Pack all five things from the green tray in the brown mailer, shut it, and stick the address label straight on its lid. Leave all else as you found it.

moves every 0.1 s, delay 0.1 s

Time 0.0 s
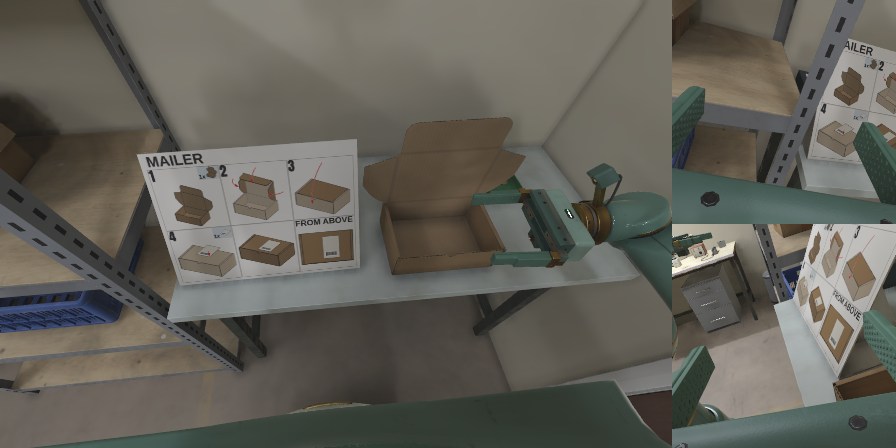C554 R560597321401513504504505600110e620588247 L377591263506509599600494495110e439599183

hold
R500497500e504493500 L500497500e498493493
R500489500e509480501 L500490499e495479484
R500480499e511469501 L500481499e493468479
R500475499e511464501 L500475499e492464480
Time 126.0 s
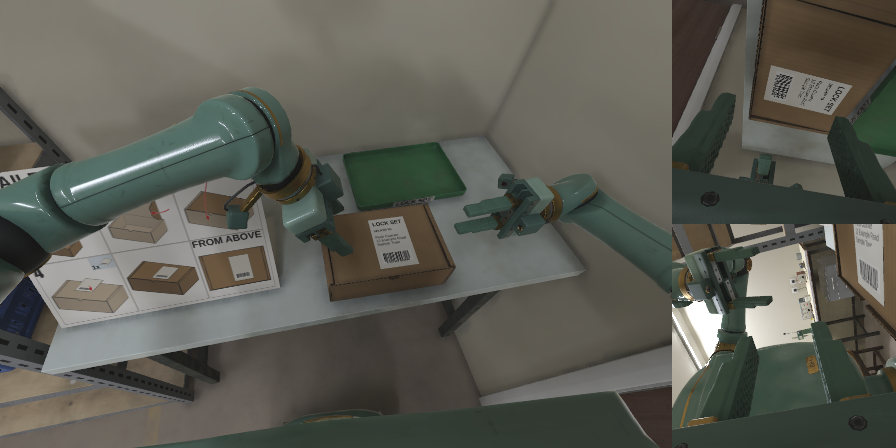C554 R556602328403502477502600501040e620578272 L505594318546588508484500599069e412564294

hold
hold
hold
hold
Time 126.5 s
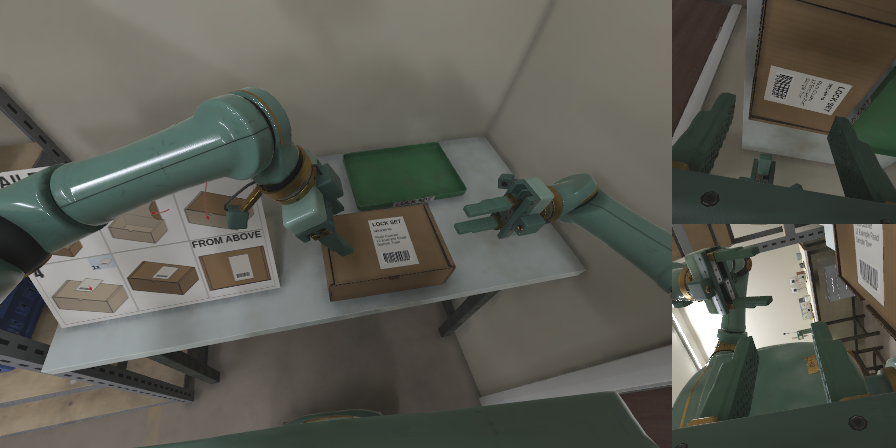C554 R556602328403502477502600501040e620578272 L505594318546588508484500599069e412564294

done
